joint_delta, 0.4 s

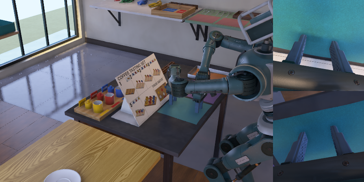R joints 102 -9 -114 98 -81 63 -78, 312 103 28, 1 -1 -100, -1 100 -1, 46. L joints 81 27 -93 90 82 -84 64, 482 99 27, -1 1 -100, -1 100 1, 46. Torso joints 290. Base. Camera -240 1666 1007, 47 -75 -47, -85 -53 0

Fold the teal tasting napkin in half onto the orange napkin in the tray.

R482493483492483487505500 L483498494491485516496500 B500500500
